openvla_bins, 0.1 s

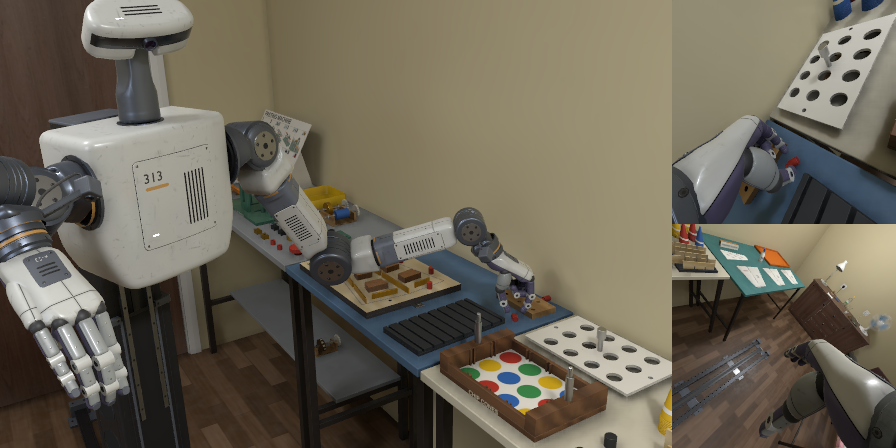R -271 157 731, 5 94 34, 76 18 -62, 96, tips 15 -12 123, 21 106 124, 4 106 125, -13 107 122, -28 104 102. L 409 190 1534, 5 94 34, -100 3 5, 10, tips 15 -29 124, 15 -65 126, 7 -43 74, -10 -40 66, -21 -39 59. Base. Camera 751, -5 -94 -34

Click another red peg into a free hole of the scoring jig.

128 128 128 128 128 128 255 128 128 128 128 128 128 128 128 128 128 128 128 128 128 128 128 131 129 128 128 128 25 128 128 128 128 128 128 128 128 128 128 128 128 128 128 128 128 128 128
